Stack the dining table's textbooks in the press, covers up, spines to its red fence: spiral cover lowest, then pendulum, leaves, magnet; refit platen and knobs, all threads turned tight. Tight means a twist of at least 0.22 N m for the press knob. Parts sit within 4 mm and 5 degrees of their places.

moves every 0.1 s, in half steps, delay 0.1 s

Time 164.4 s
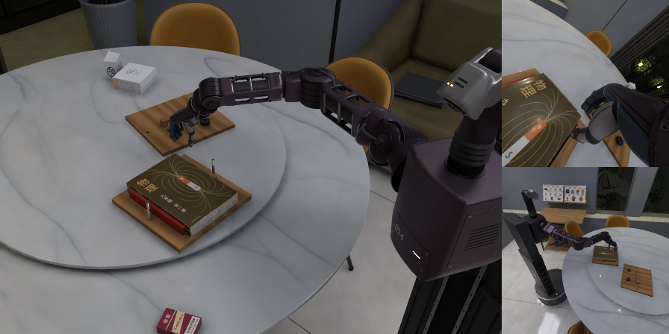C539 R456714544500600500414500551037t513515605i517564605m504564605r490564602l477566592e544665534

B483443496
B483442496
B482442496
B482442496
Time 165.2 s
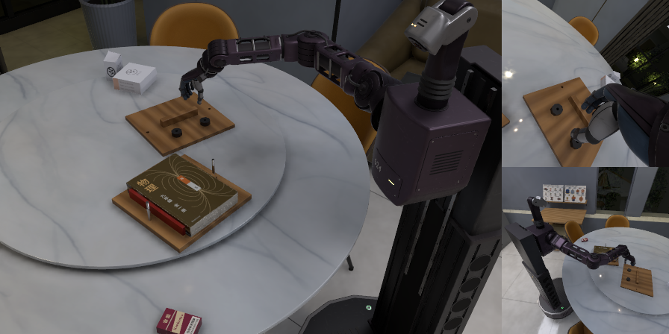C539 R458715601500600500415500553037t513515605i517564605m504564605r490564602l477566592e546665592

B487460497
B490466497
B492473498
B494481499
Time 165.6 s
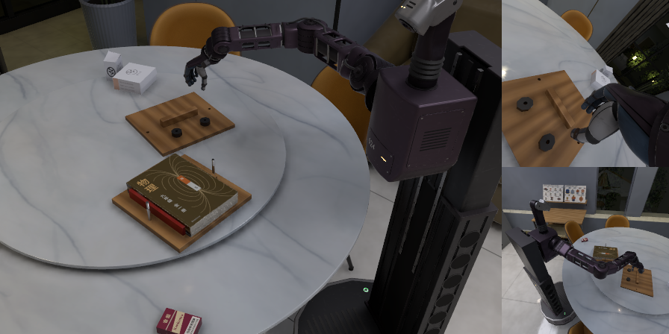C539 R459714618500600500416500554037t513515605i517564605m504564605r490564602l477566592e547665605

B496488499
hold
hold
hold
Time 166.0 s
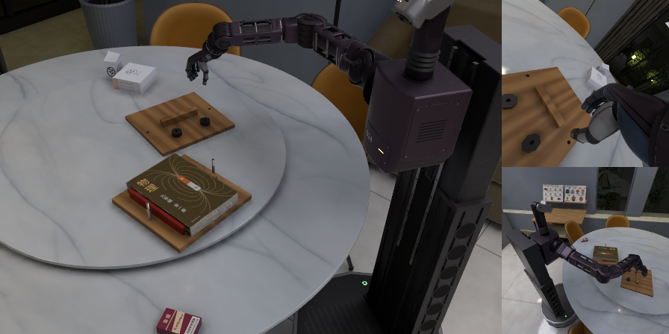C539 R460714625500600500416500554037t513515605i517564605m504564605r490564602l477566592e547665612

hold
hold
hold
hold
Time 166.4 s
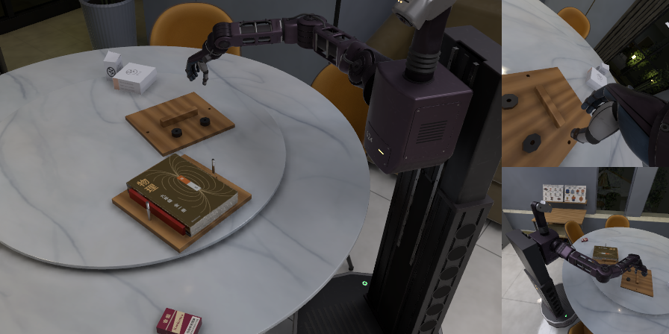C539 R460714624500600500416500554037t513515605i517564605m504564605r490564602l477566592e547665612

R492508495500502500500
R479520493500506500500
R461538489500510500500
R449552484500512500500
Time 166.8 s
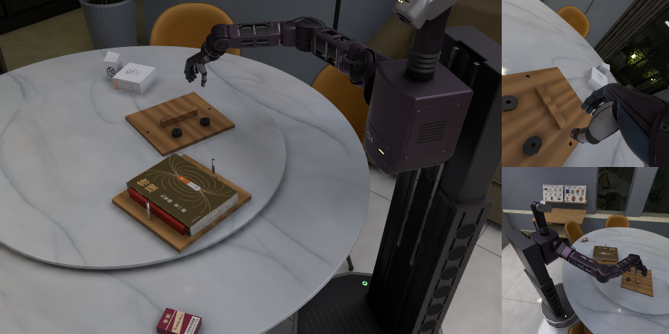C539 R458716624500600500417501556037t513515605i517564605m504564605r490564602l477566592e545669610

R440560480502514502500
R442558480502516502500
R457544483502512500500
R471530488502508500500
